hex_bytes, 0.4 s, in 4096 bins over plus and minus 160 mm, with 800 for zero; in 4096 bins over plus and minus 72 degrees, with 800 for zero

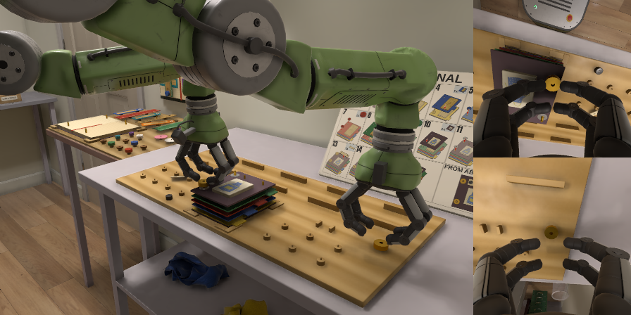R 225 339 566, -6 100 -7, 79 0 -61, 32, tips 18 -24 131, 18 24 131, -18 24 130, -18 -23 131. L -64 314 762, 4 100 7, -85 0 53, 18, tips 18 18 130, 18 -17 131, -18 -9 128, -18 10 128. Base. Camera 1183, -1 33 94, 100 2 0

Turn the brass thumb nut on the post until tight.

800800800800800800BEE8008008008008008008008008008008008008527548058747F6D36F998008008008008147F28008177F58007F47FA800800800
